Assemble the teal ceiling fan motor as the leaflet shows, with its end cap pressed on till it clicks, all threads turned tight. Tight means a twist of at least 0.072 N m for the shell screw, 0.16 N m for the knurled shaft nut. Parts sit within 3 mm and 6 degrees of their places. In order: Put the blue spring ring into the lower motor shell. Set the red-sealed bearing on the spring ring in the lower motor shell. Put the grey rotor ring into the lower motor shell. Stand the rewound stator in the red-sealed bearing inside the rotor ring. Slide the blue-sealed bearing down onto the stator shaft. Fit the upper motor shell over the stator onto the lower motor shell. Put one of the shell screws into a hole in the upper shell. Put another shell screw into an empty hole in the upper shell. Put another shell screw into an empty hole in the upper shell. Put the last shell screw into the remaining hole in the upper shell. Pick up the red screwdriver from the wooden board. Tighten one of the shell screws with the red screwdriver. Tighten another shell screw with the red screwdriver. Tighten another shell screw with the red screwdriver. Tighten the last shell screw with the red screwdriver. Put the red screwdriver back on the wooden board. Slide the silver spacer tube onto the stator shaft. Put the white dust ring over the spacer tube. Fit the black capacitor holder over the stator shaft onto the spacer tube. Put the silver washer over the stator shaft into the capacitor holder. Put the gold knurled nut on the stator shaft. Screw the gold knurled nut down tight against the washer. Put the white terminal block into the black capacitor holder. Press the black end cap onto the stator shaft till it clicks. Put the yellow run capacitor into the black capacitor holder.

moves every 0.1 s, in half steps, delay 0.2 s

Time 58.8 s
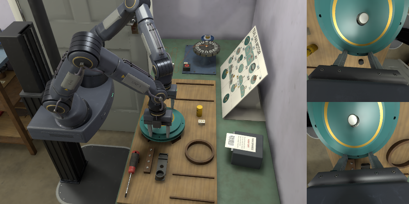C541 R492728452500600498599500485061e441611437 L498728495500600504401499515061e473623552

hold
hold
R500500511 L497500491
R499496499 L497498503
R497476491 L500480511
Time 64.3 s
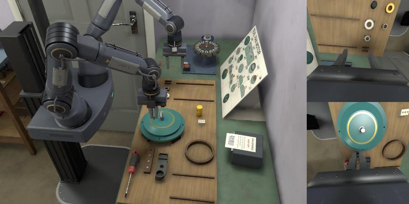C541 R488706461500600499599500485008e426603437 L513708547500600500401500515060e458612588

R527500604
R526506602
R523524594
R521546583
R514566553e551532548
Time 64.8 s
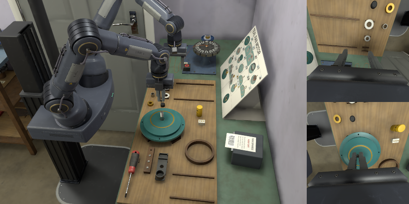C541 R496707488500600499599500485008e439606449 L513708547500600500401500515060e458612588

R507576524
R500566506
R497550500
R499524499
hold
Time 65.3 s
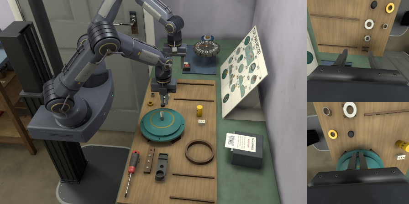C541 R499724498500600500599500485008e451614460 L513708547500600500401500515060e458612588

hold
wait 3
R497498497
hold
hold
hold
